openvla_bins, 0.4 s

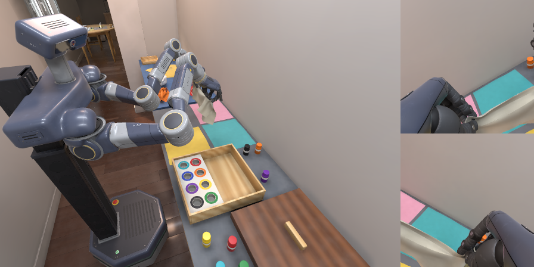R 48 -176 922, -1 66 75, 95 -22 22, 0, tips 8 47 119, 21 43 123, 4 65 124, -12 51 121, -28 89 109. L -4 -271 1039, 10 86 50, -94 24 -22, 0, tips 16 -33 124, 21 -47 125, 4 -45 125, -12 -45 120, -27 -49 109. Base. Camera 750, -1 -78 -63

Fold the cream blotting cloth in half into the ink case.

128 128 128 128 128 128 0 128 128 128 128 128 128 128 128 128 128 128 128 128 128 128 128 128 128 128 128 128 0 128 128 128 128 128 128 128 128 128 128 128 128 128 128 128 164 46 128
